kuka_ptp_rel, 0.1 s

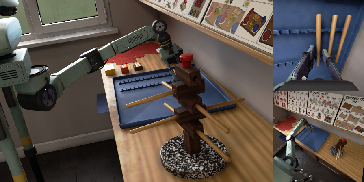R joints -51 92 72 61 87 93 88, 875 192 37, 21 -21 -96, 96 -13 24, 24. Torso joints 587. Base. Camera 384 -1121 564, 19 90 -39, 96 -26 -13

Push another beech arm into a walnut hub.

; hold
